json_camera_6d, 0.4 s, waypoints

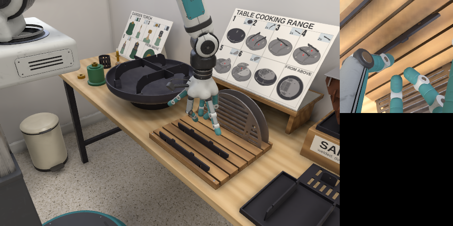R 102 9 870, 2 83 56, 76 -37 53, 22, tips 0 -19 147, 112 -36 130, 11 16 147, -11 16 147, -111 -36 131. Base. Camera 568, 1 -85 -53
{"arm": {"position": [0.102, 0.009, 0.870], "rotation": [-0.646, -0.415, 0.640, 0.763, -0.369, 0.531], "gripper": 0.022, "thumb": [0.000, -0.019, 0.147], "index": [0.112, -0.036, 0.130], "middle": [0.011, 0.016, 0.147], "ring": [-0.011, 0.016, 0.147], "little": [-0.111, -0.036, 0.131]}, "base": [0.000, 0.000, 0.000]}

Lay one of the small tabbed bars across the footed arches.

{"arm": {"position": [0.112, 0.042, 0.868], "rotation": [-0.646, -0.410, 0.644, 0.763, -0.370, 0.530], "gripper": 0.022, "thumb": [0.000, -0.019, 0.147], "index": [0.113, -0.036, 0.129], "middle": [0.011, 0.015, 0.147], "ring": [-0.011, 0.016, 0.147], "little": [-0.114, -0.037, 0.128]}, "base": [0.000, 0.000, 0.000]}
